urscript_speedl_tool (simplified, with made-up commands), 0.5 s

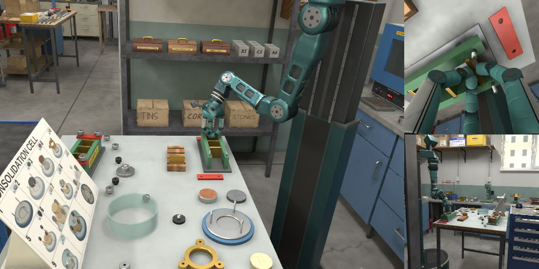R 82 633 1364, 0 100 4, 81 -3 59, 1, tips 0 -5 151, 13 8 152, -6 3 151. Base. Camera 1538, 3 42 91, 100 -7 0

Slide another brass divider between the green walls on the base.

speedl(in_tool([0.000, -0.001, 0.004, 0.00, 0.00, 0.00]), a=5)
rq_move(255)
set_thumb([0.000, -0.065, 0.038])
set_index([0.064, 0.036, 0.058])
set_middle([-0.069, 0.041, 0.061])
set_base([0.000, 0.000, 0.000])
